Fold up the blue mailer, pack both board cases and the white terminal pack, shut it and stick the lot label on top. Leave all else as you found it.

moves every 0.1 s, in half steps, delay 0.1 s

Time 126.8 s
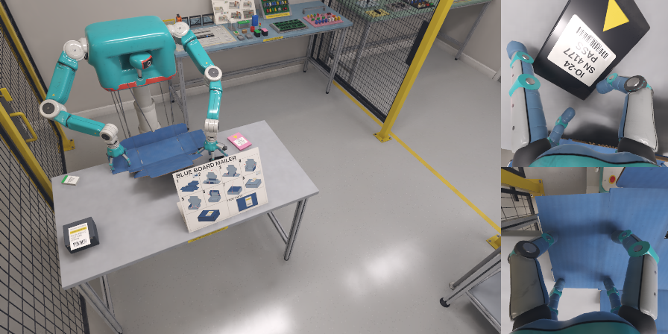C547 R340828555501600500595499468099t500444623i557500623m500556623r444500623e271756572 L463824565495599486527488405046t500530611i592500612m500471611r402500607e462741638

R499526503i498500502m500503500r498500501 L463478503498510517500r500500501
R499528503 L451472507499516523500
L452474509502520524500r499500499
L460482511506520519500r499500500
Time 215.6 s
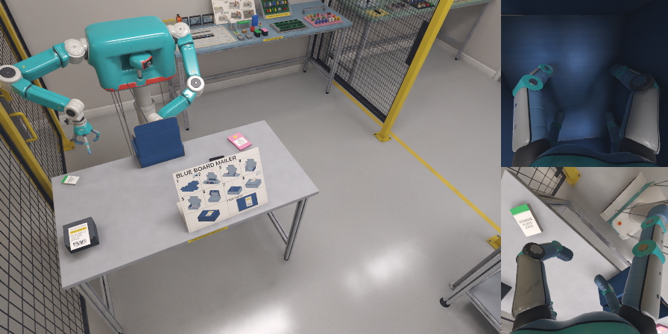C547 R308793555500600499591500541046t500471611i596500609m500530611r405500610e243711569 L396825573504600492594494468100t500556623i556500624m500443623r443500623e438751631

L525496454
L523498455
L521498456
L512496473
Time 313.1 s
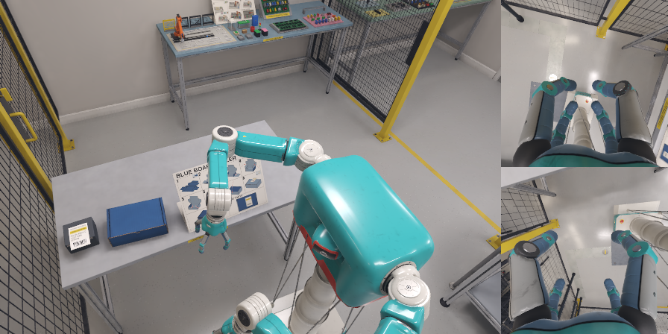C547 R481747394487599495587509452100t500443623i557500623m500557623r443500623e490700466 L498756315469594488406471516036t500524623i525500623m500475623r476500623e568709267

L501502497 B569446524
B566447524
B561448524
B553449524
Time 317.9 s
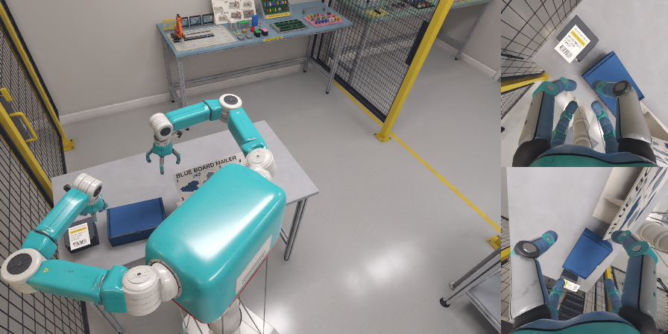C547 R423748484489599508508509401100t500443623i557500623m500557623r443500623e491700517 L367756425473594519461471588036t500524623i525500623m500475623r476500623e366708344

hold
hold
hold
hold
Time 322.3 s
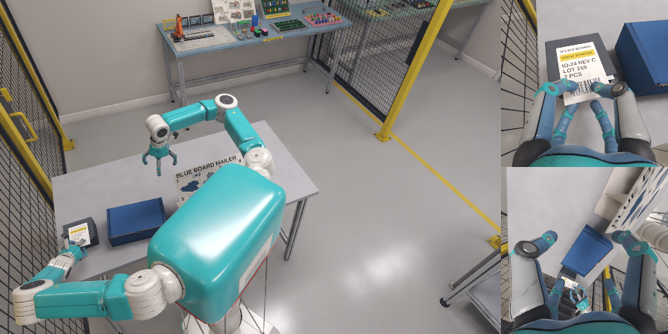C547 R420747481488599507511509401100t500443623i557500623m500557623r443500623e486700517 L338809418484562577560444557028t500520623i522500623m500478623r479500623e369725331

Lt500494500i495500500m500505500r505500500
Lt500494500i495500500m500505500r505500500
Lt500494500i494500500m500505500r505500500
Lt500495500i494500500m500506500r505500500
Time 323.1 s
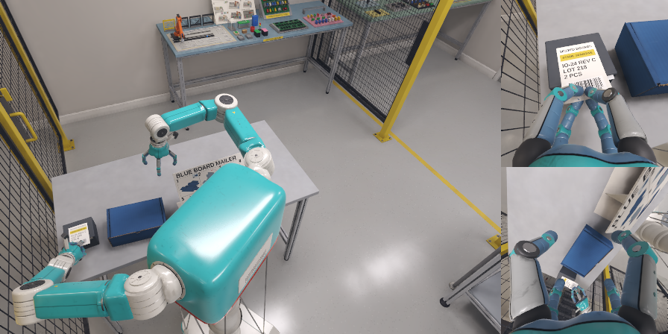C547 R420747481488599507511509401100t500443623i557500623m500557623r443500623e486700517 L338809418484562577560444557007t500510624i511500624m500489624r489500624e369725330

Lt500485490i479500486m500520486r519500487
Lt500488493i485500490m500515490r514500491
Lt500490494i488500493m500513492r511500493
Lt500489494i486500492m500514492r512500493
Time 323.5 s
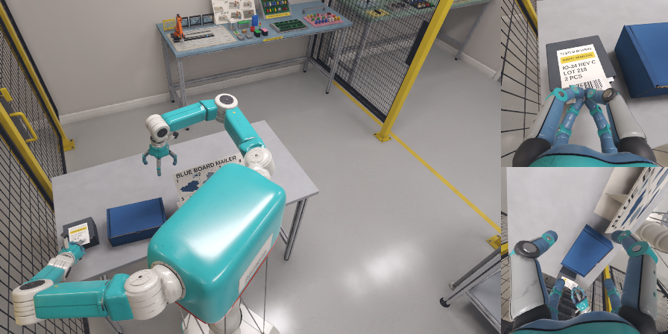C547 R420747481488599507511509401100t500443623i557500623m500557623r443500623e486700517 L338808418484561578561444556003t500508622i508500622m500491622r492500622e369724330

Lt500488493i485500491m500515491r513500492
L502500495
L503486494
L504470491
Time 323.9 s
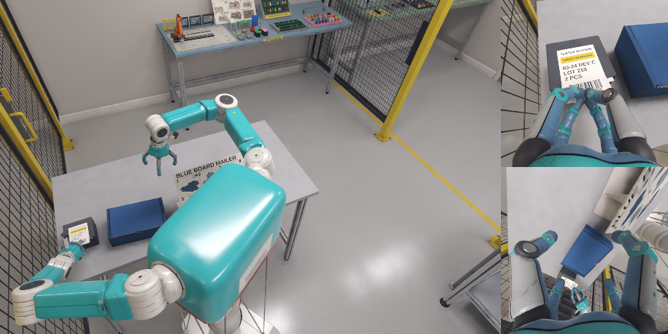C547 R420748481488599507511509401100t500443623i557500623m500557623r443500623e486700517 L338808418484561578561444556003t500507622i508500622m500491622r492500622e369724330

L504458486
L505448488t500493496i490500494m500510494r507500496
L504442491t500495497i493500496m500506496r504500498
L504436491i494500496m500505497
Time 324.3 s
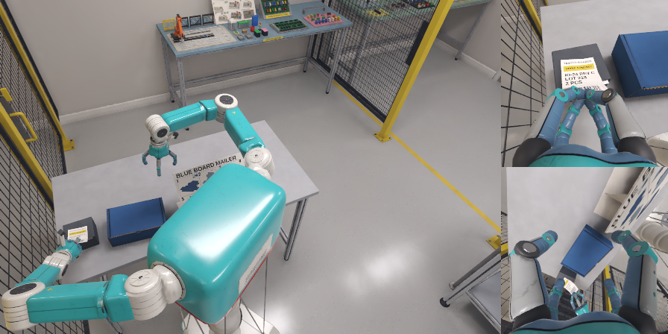C547 R420747481488599508511509401100t500443623i557500623m500557623r443500623e486700517 L338799416484561577561444557000t500506622i507500621m500493622r493500621e368719326

L502434487
L504440486
L505460493t500494497i493500496m500507496
Lr505500497
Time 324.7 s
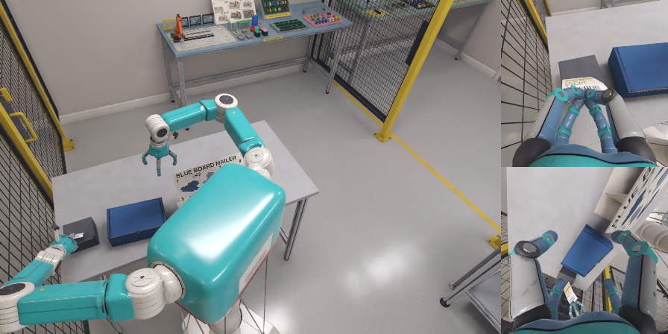C547 R420747481488599508511509401100t500443623i557500623m500557623r443500623e486700517 L339787414484562577561444557001t500507622i507500621m500492622r492500621e367708321

Lt500493496i492500496
hold
Rt500501500
Rt500514504i495500502m500496503r504500503
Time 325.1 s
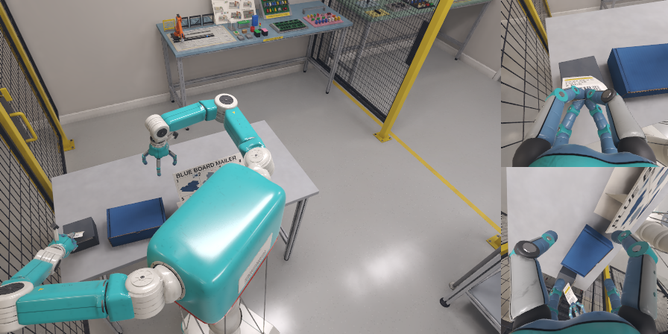C547 R420747481488599507511509401100t500443623i557500623m500557623r443500623e486700517 L339786414484562577561444557001t500506622i507500621m500492621r492500621e367706321

Rt500533506i484500506m500483507r517500507
Rt500553501i472500508m500472508r530500508
Rt500563488i469500506m500468506r534500505
Rt500552481i473500502m500476502r527500502 Li493500496m500506497r504500498
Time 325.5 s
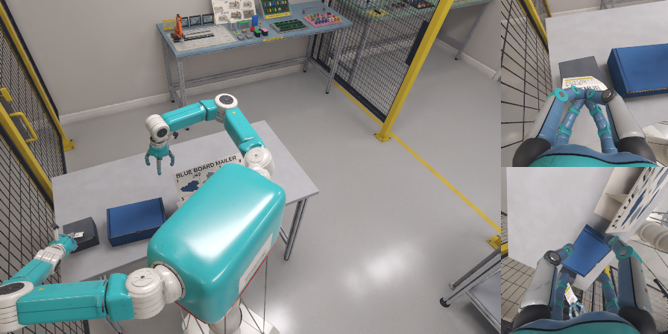C547 R420747481488599507511509401047t500482629i542500630m500542630r459500631e486700517 L339786414484562577561444557001t500506622i507500621m500492621r492500621e367706321

Rt500532483i481500499r518500499
Rt500512492i491500499m500492499r509500499
Ri495500499m500493499 Lt500494497m500507496r505500498
R499498498t500503498i497500500 L506496503
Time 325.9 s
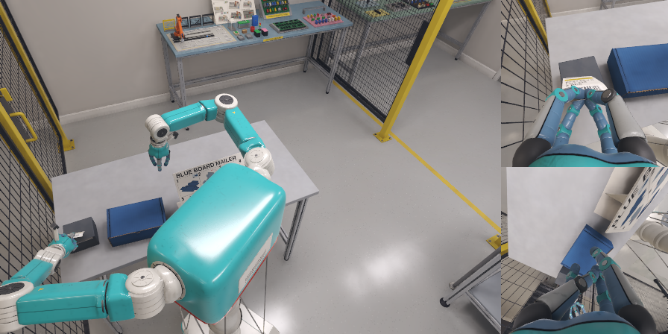C547 R420747481488599507511509401000t500520614i520500631m500525632r481500631e486700517 L339786414484562577561444557001t500506622i507500621m500492622r492500621e367706321

R491506496498494497500t500505495 L535496526506504499500
R479516491499488494500t500506495 L564494553511506496500e508576477
R474520490498488492500 L577492564511504496500t500495497i494500497m500506497r504500498e512592484
R472520491498488492500t500504496 L578490566513504495500m500505497e515592498
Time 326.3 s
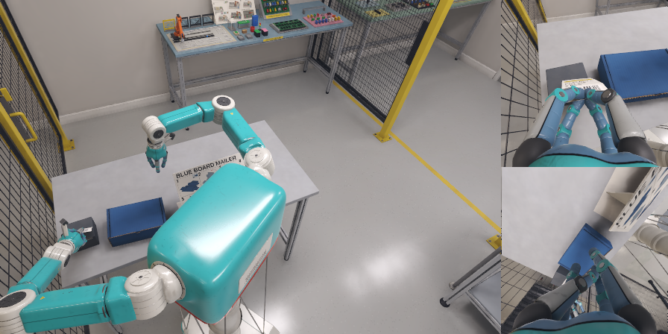C547 R417750480491599506517507402000t500520614i518500631m500525632r482500631e484702516 L348786422488558580561440552001t500506622i507500621m500492622r492500621e368714318

R473520492499486494500t500503497 L578490566514504497500i495500497r503500498
R474520490499486494500m500494498 L581490567514506497500
R476522490498486492500t500502498 L581490567513504495500
R479524491499488494500 L578492566513504495500
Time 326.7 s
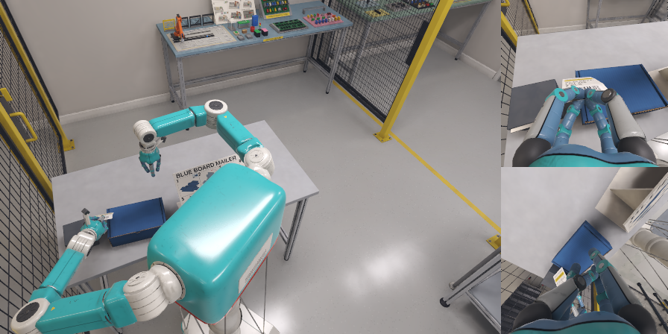C547 R411755478496600504527505404000t500519614i518500631m500524631r482500631e477704512 L365784436492551586561434544001t500507622i507500621m500492621r492500621e372733320

R482530492500492496500m500493498 L584500560512504498500i493500497m500506497r505500498e532572540
R483532491m500496499 L589508553510504497500t500494497i493500496m500507496e539576537
R485536490 L593518544t500493496e557590532
R488538491 L589528532t500494497e570596527
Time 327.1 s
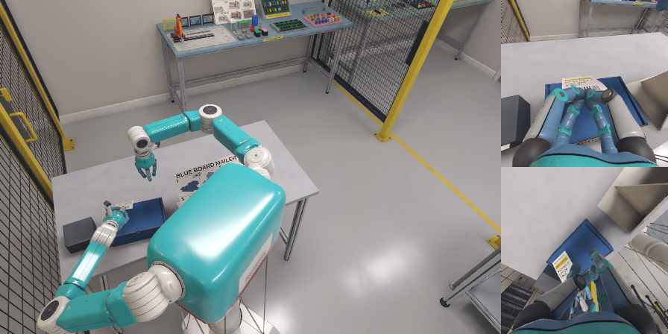C547 R407762477499600503532503405000t500519614i518500631m500523630r482500631e472708509 L383785449496544590560429538001t500507622i507500621m500492621r492500621e379749328

R491538492 L564540517501500502500t500495497m500506497e570584514
R492538491m500496500 L539550503t500494496m501505497r504500498e563566501
R490538490t500502497 L520552491t500495497i494500497e551548492
R489538492 L512546484e542536485
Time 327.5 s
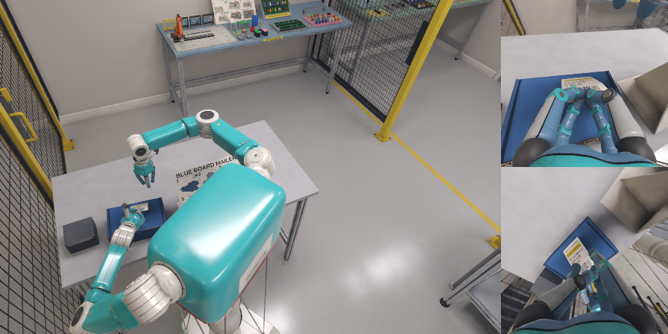C547 R404771475499600503532503405000t500519614i518500631m500524631r482500631e470713506 L394795452496544590560429537001t500506622i507500621m500492621r492500621e393767331

R491538492t500503497m500494498 L508542482m501506496e537530484
R492534493m500495499 L506536483t500494497i493500496m501507496r505500497e532524487
R496522493t500503497m500495499 L503524489e518514492
Rm500497499 Lt500493496m501506497
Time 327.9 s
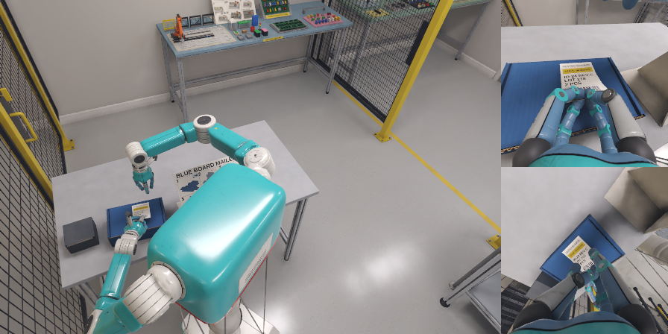C547 R402779473499600503532503405000t500519613i518500631m500523631r482500631e467717504 L396804448496544590560429538001t500507622i507500621m500492621r492500621e401773328

Lm501506497r505500498
Rt500502498 Lm501506497
R499502498 Lm501506497r504500498
R484526488t500502498
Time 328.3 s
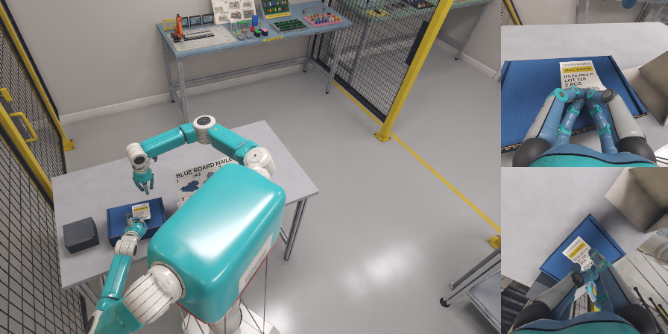C547 R402780473499600503532503405000t500519613i518500631m500523630r482500631e467718503 L396804448496544590560429537001t500506622i507500621m500492621r492500621e401774328

R468554479
R460568474
R463568475m500497500 Lt500493496m501505498
R469562478 Lt500495497m501507496
